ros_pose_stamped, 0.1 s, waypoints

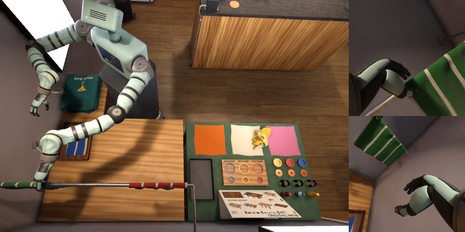R 548 -64 503, 38 3 -93, 92 7 38, 44, tips 12 11 104, 18 68 105, 3 68 105. L 755 282 592, 54 10 -84, -68 -53 -50, 31, tips 13 -18 104, 18 -62 105, 3 -62 105. Base. Camera 452 727 1495, -32 -19 -93, -61 79 4
right_pose: {position: {x: 0.5476, y: -0.0640, z: 0.5032}, orientation: {x: 0.666, y: 0.721, z: 0.141, w: 0.131}}
right_gripper: {position: 0.0436}
right_thumb: {thumb_x: 0.0123, thumb_y: 0.0114, thumb_z: 0.1044}
right_index: {index_x: 0.0179, index_y: 0.0675, index_z: 0.1052}
right_middle: {middle_x: 0.0034, middle_y: 0.0676, middle_z: 0.1053}
left_pose: {position: {x: 0.7546, y: 0.2825, z: 0.5923}, orientation: {x: -0.845, y: 0.452, z: -0.223, w: 0.178}}
left_gripper: {position: 0.0313}
left_thumb: {thumb_x: 0.0128, thumb_y: -0.0182, thumb_z: 0.1042}
left_index: {index_x: 0.0178, index_y: -0.0618, index_z: 0.1051}
left_middle: {middle_x: 0.0032, middle_y: -0.0624, middle_z: 0.1051}
base: {forward: 0.0000, left: 0.0000, turn_left: 0.000}

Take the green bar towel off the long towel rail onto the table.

right_pose: {position: {x: 0.5480, y: -0.0647, z: 0.5028}, orientation: {x: 0.666, y: 0.721, z: 0.141, w: 0.130}}
right_gripper: {position: 0.0437}
right_thumb: {thumb_x: 0.0125, thumb_y: 0.0121, thumb_z: 0.1044}
right_middle: {middle_x: 0.0034, middle_y: 0.0677, middle_z: 0.1053}
left_pose: {position: {x: 0.7618, y: 0.2830, z: 0.5823}, orientation: {x: -0.845, y: 0.452, z: -0.222, w: 0.178}}
left_gripper: {position: 0.0285}
left_thumb: {thumb_x: 0.0128, thumb_y: -0.0212, thumb_z: 0.1042}
left_index: {index_x: 0.0178, index_y: -0.0598, index_z: 0.1050}
left_middle: {middle_x: 0.0032, middle_y: -0.0614, middle_z: 0.1051}
base: {forward: -0.0002, left: -0.0002, turn_left: 0.001}
